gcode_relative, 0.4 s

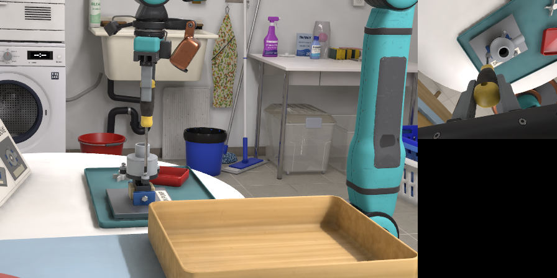R 598 7 980, 0 0 -100, -33 -94 0, 31. Camera 874 1430 1217, -27 -94 -22, -96 27 5

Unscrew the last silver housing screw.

G91 G1 X-0.1 Y0.3 Z1.1 A-0.1 B0.0 C-43.5 S22.7
